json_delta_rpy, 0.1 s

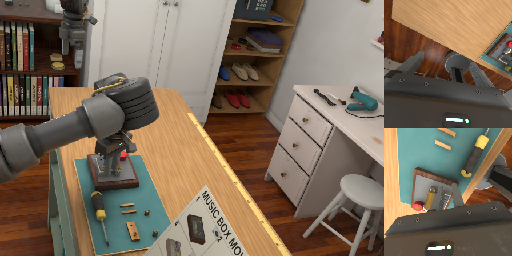R 504 -121 102, 0 0 -100, -95 -32 0, 20. L 546 320 278, 0 0 -100, 0 -100 0, 110. Base. Camera -24 -1012 910, 59 63 -51, 79 -58 20

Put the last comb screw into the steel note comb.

{"right": {"position": {"x": -1.6, "y": -14.2, "z": 0.1}, "rotation": {"roll": -0.2, "pitch": 0.1, "yaw": 12.0}}}
